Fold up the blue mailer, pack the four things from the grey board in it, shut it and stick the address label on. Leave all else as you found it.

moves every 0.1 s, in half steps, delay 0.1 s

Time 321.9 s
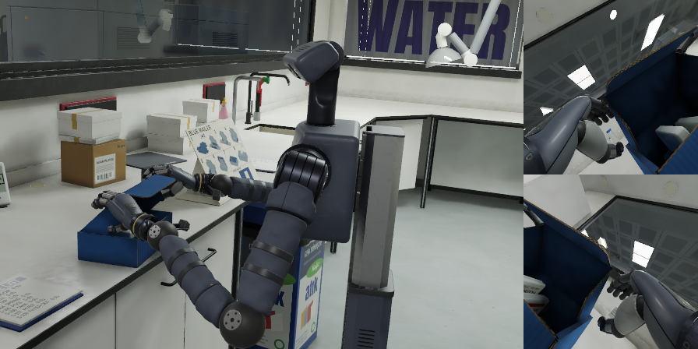C514 R423624685415550482453413482047t515516624i521578626m504578626r488579622l473581609e547634732 L408624615430550551535587464048t515484624i521421626m504422625r488422622l473420609e499647524

R500494500499498498500i500499500m500499500r500496500l500496500 L498500501499500496500t500503500i501498499m500497500r500498500l500497500
R502480499503494489500t500507499i500496499m500498499 L489502497494504487500
R504466501506490479500t500503500i500496500m500497500e472396576 L481502492489508478500t500502500i500498500
R503460503507488475500t500508499i500496499m500497499e469376575 L475504489486510475500i500499501
R506460505506488473500t500499500i500500501m500499500e473374561 L474506490486510475500r500499500
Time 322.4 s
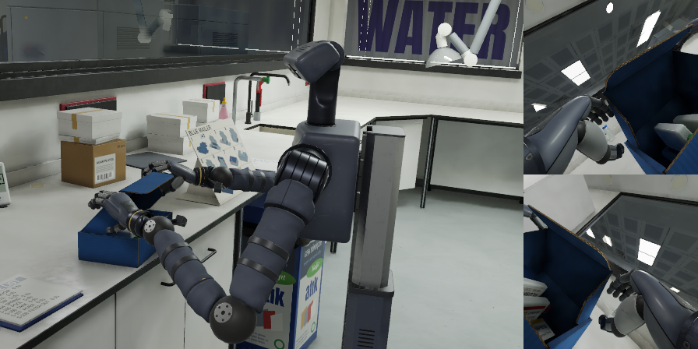C514 R424621685419555480449416479042t515519624i521576625m504577625r488575622l473577609e543622741 L407624615435556551540583461052t515486624i522419624m504420625r488420622l473417609e492641518

R506460506506488473500m500499500e479384545 L475504489486510475500i500501501
R508460504505488475500t500497501 L475502489485510473500
R504458501505488477500 L473502488485510471500
R502458499505488477500i500499499e480438510 L472504486485510471500
R501458496503488478500e478462503 L472506486485510471500
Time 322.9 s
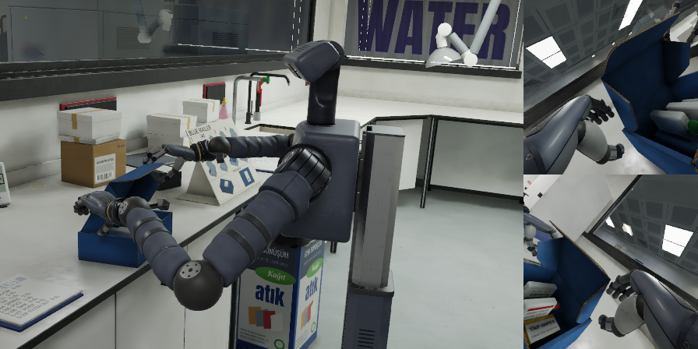C514 R426610686438575476433434467041t515519624i521575626m504574625r488575622l473577609e537593752 L400626612458578546555563445052t515487624i522420626m504419625r488419622l473417609e475618509

R501458489503486478500 L471506488485510471500
R495452459504484486500 L456520506486510471500
R484450423501486496500 L439540526488508475500
R475466397499494498500 L447560544493506483500
R472484385499502498500 L471572555
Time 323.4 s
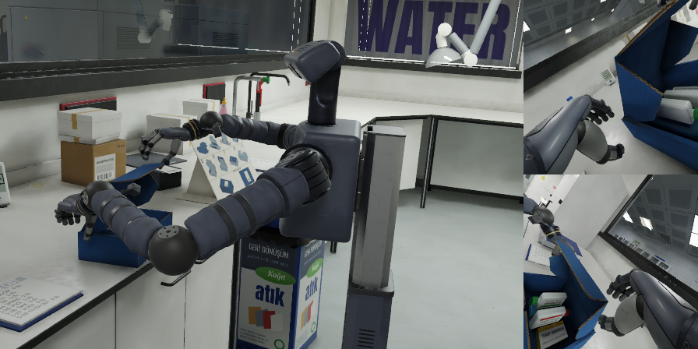C514 R425598677453584472429445456040t515519625i521574625m504574625r488575622l473577609e525588751 L390632611484591537563538433052t515487624i521420626m504419625r488419622l473417609e462605516

R482494378500516500500 L508564544
R494498376501532502500e376530422 L533542525
R503502379501546502500 L531520511
R508508386501556502500 L513506502
R513522410501556502500 L503500501
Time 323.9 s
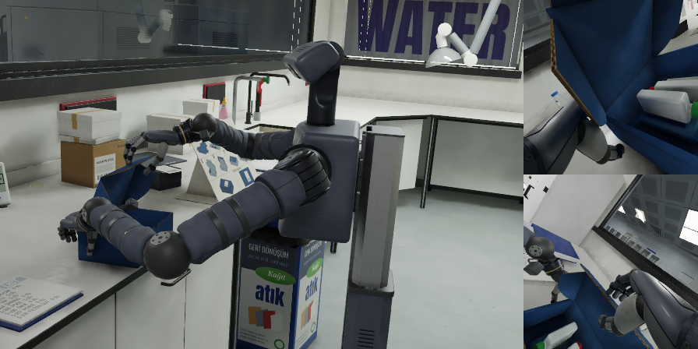C514 R421597645450584482420446472040t515519625i521574625m504574625r488575622l473577609e493596732 L391646621487592536563536431052t515487624i521420626m504419625r488419622l473417609e460612523

R517534434500546500500 Li499500499
R521542462500528500500
R524550484
R522556495e509524501 L500500500
R518558498m500496500
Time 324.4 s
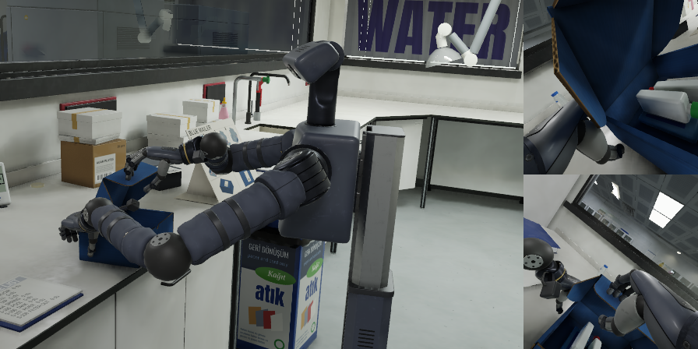C514 R425603630445583499417445500042t515519625i521574625m504577625r488575622l473577609e476603708 L391646621487592536563536432052t515487624i521420625m504419625r488419622l473417609e460612523

R511544501
Rm500497500
L500500500
Rm500501500
hold
hold
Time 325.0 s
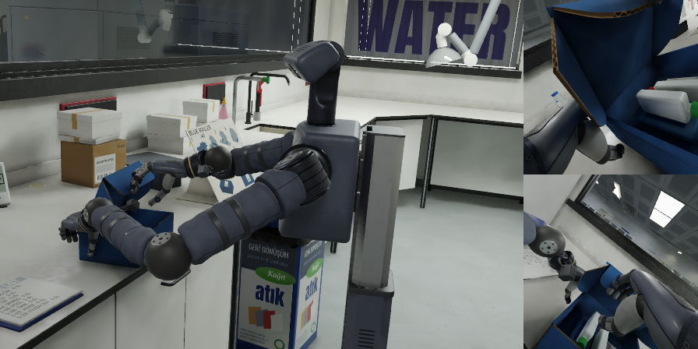C514 R428612629445584500416445500040t515519625i521574625m504573625r488575621l473577609e477607708 L391646621487592536563536432052t515487624i520420625m504419625r488419622l473417609e461612523

hold
L497502503
hold
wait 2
L486496483
L471492463500502500500e496480489
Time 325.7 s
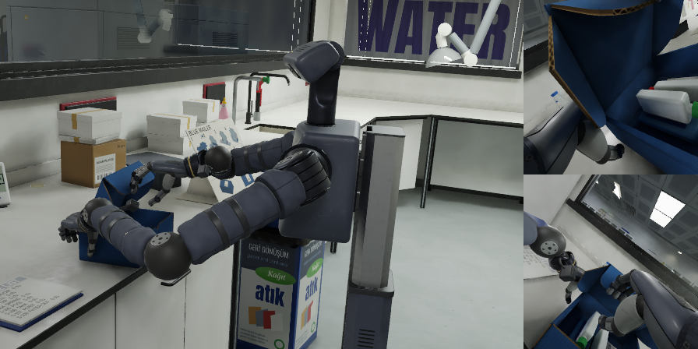C514 R428612629445584500416445499040t515519625i521574625m504574625r488575621l473577609e477607708 L391646621487592536563536432052t515487624i520420625m504419625r488419622l473417609e460612524

Rr499499500 L465490442
R501504502 L471484429
R515504500 L492466423
R534504500r500499501 L515444422
R549500503 L528428422
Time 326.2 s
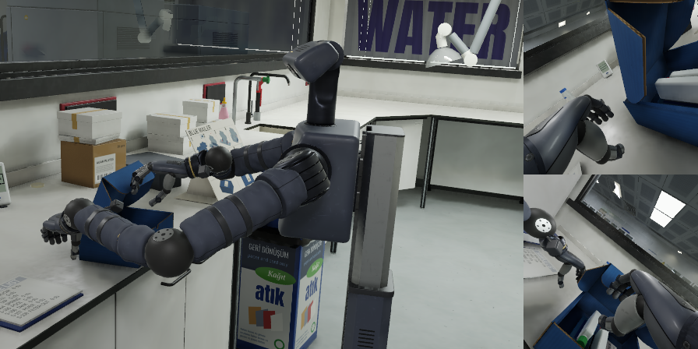C514 R429612630446584500416446499040t515519625i521574625m504574625r487574621l473577609e477607708 L384641605487592537563536431052t515487624i520420625m504419625r488419622l473417609e463607516

R554496510r501500500 L532424429501498502500t500501500i501499500m500499500r500499500l500499500
R526494529500486500500 L525440454504488511500e537464446
R494492548500472500500r500501499e560498590 L516458484507476521500e535470457
R481490559499466498500r500501500e580504600 L513466502509472527500e531494471
R490490568499464498500e602506602 L513466508511472528500e531534486
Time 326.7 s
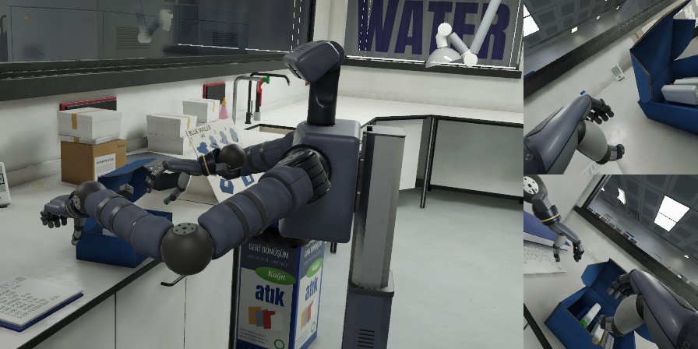C514 R437611635446584494417446491040t515519625i521574625m504574625r488574622l473577609e484608718 L390625590475590537566544438054t515488624i521419625m504419625r488418622l473416609e473598501

R508488577500460500500e628500606 L513466506511472528500e530572503
R519488584500458500500e644486601 L511466503512470530500e530594522
R521486592499464503500t500494500i500506500m500506500r500506500l500506500e646464588 L510464505513466534500e531618545
R522486602496480508500t500493500i500507500m500507500r500507500 L511458507515460539500e538644580
R520490609493494511500l500505500 L511454507515454541500e539646609
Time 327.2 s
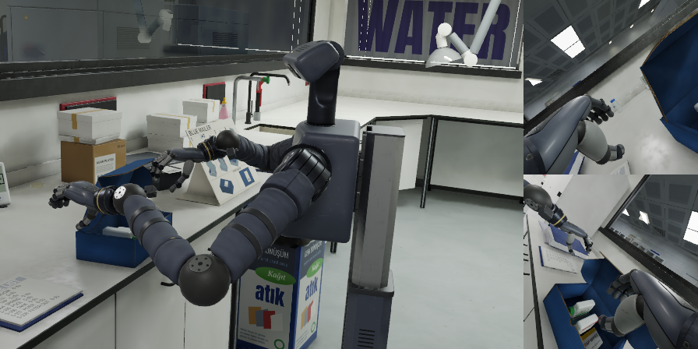C514 R439609655452584477425446462043t515518625i521575625m504576625r488576622l473578609e518605744 L392614592442574535563568463054t515488624i521419625m504419625r488418622l473416609e481618503

R512492616494508513500 L507454521514458538500
R502494617494518513500 L502456539511468528500
R491496604494520513500 L498472532505482515500
R486496588494518513500
R477496572496522514500
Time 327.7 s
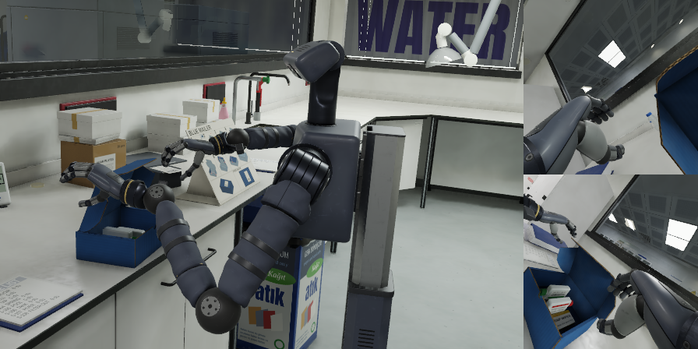C514 R441606686440577476429436471054t515512625i521581625m504581625r488582622l473584609e550584754 L393602598415550519549587489054t515488624i521419625m504419625r488418622l473416609e486644531

R451494551498538521500
R424490539498554532500 L501502502
R408488535498564539500 L497502505
R405488537498566539500
R435490521498546526500
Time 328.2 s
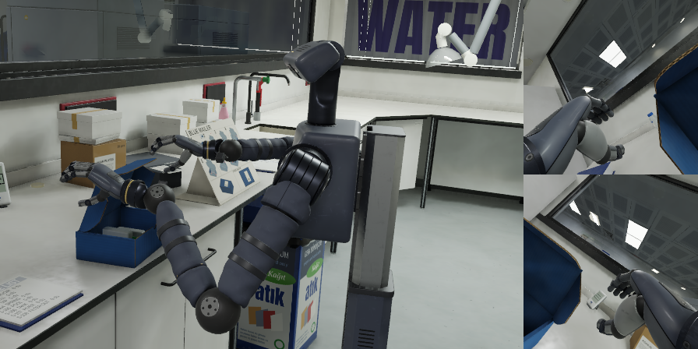C514 R428604700422562497438422495054t515512625i521581625m504581625r488582622l473584609e542601751 L393602598415549519548587489054t515488624i521419625m504419625r488418622l473416609e486644531

R475496502499520511500
hold
R504498499
L500500500
hold
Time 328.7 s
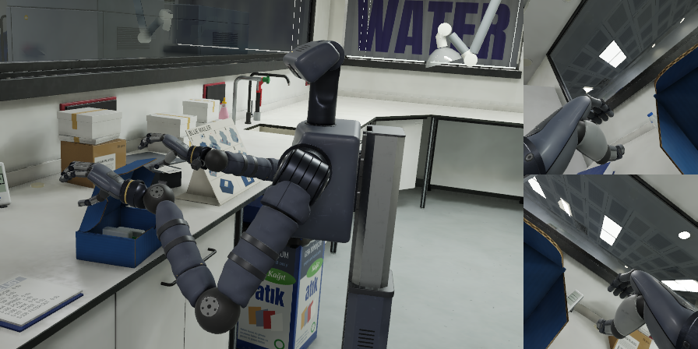C514 R417602705415549519452413511054t515512625i521581625m504581625r488582622l473584609e532617743 L393602598415549519548587489054t515488624i521419625m504419625r488418622l473416609e486644532

R497500497
R496500495 L501500496
hold
R500500500 L500500500
hold
